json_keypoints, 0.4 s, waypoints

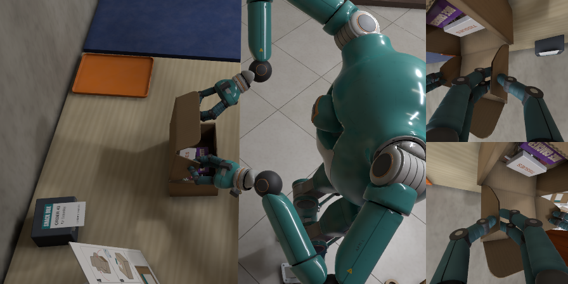R 527 -81 169, 83 40 -40, -47 88 -10, 0, tips 0 -9 144, 12 11 148, -12 4 145. L 529 120 163, 81 -44 -38, 51 86 9, 0, tips 0 8 144, 12 -10 147, -12 -5 146. Base. Camera 520 757 1171, -4 -59 -81, -100 0 4
{"right": {"points": [427.6, -128.6, 217.0, 531.6, -89.5, 170.5, 522.1, -71.9, 168.4], "thumb": [0.0, -9.5, 144.2], "index": [11.5, 10.8, 147.7], "middle": [-11.5, 4.5, 145.2]}, "left": {"points": [432.0, 172.5, 208.9, 534.5, 128.1, 164.1, 524.4, 111.0, 162.3], "thumb": [0.0, 8.2, 144.2], "index": [11.5, -10.1, 147.4], "middle": [-11.5, -5.3, 145.9]}, "base": [0.0, 0.0, 0.000]}

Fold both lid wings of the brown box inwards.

{"right": {"points": [408.9, -125.2, 183.6, 518.8, -84.2, 156.2, 509.5, -66.9, 152.4], "thumb": [0.0, 1.3, 139.1], "index": [11.5, -5.3, 140.4], "middle": [-11.5, 2.5, 144.2]}, "left": {"points": [415.2, 172.7, 173.2, 524.5, 129.2, 147.3, 514.6, 111.5, 143.6], "thumb": [0.0, -1.9, 140.2], "index": [11.5, 4.3, 141.0], "middle": [-11.5, -0.3, 143.6]}, "base": [-0.1, 0.1, 0.000]}
